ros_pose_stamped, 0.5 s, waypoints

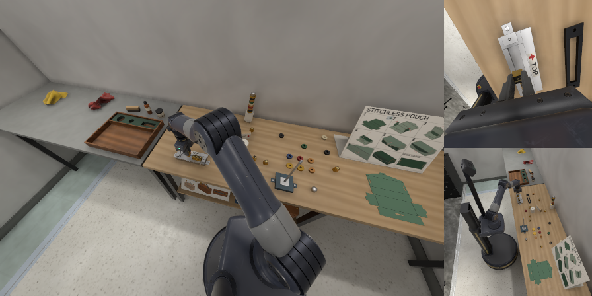R 427 469 77, 0 0 -100, 100 -3 0, 17. Base. Camera 13 173 745, 58 14 -80, 24 -97 0
pose: {position: {x: 0.4269, y: 0.4689, z: 0.0768}, orientation: {x: 0.717, y: 0.697, z: -0.003, w: 0.000}}
gripper: {position: 0.0170}
base: {forward: 0.0000, left: 0.0000, turn_left: 0.000}

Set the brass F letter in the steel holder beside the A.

pose: {position: {x: 0.4293, y: 0.4638, z: 0.0757}, orientation: {x: 0.714, y: 0.700, z: -0.001, w: -0.003}}
gripper: {position: 0.0000}
base: {forward: 0.0000, left: -0.0001, turn_left: 0.000}
